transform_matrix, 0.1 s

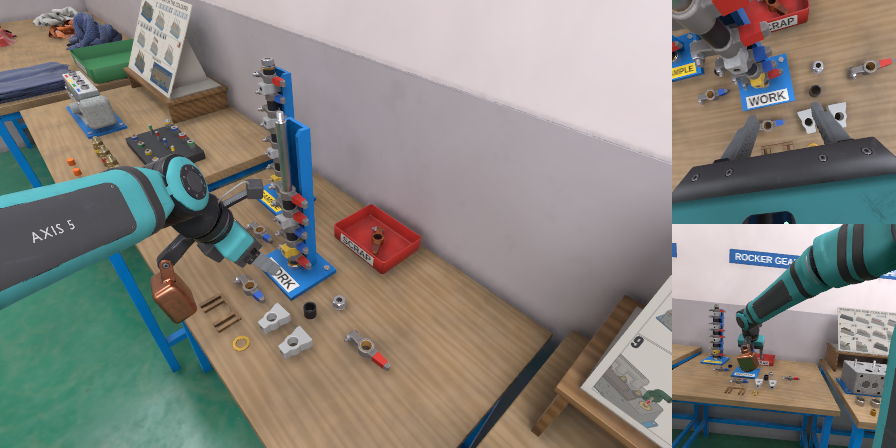R 562 388 149, 50 6 -86, 11 -99 0, 73. Base. Camera 406 -83 633, 43 63 -65, 82 -57 0
matrix: 0.857 0.110 0.503 0.562 0.093 -0.994 0.059 0.388 0.506 -0.004 -0.862 0.149; gripper: 0.073
base: 0.000 0.000 0.000

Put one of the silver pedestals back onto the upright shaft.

matrix: 0.860 0.102 0.499 0.548 0.090 -0.995 0.048 0.359 0.502 0.004 -0.865 0.095; gripper: 0.054
